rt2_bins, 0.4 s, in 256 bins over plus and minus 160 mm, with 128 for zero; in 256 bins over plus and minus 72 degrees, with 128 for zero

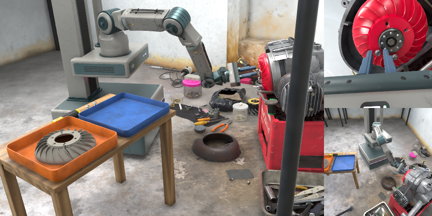R 748 27 406, 97 13 18, 22 -69 -68, 21. Base. Camera 746 -1589 952, -25 87 -42, 97 25 -6

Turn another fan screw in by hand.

0 128 128 128 41 112 119 206 128 128 128
